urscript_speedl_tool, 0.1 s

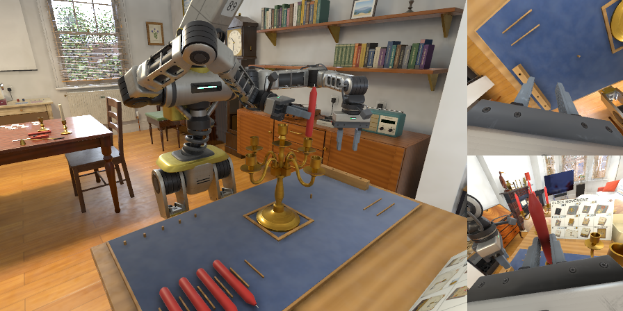R 223 168 800, 80 19 -57, -57 -5 -82, 19. L 395 303 893, 0 100 0, -99 0 13, 43. Base. Camera 1316, 0 35 94, 100 1 0

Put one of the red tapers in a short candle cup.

speedl(in_tool([-0.018, -0.004, 0.012, 0.00, 0.00, 0.00]), a=5) # right
rq_move(217) # right
speedl(in_tool([0.000, 0.000, 0.000, 0.00, 0.00, 0.00]), a=5) # left
rq_move(156) # left
set_base([0.000, 0.000, 0.00])
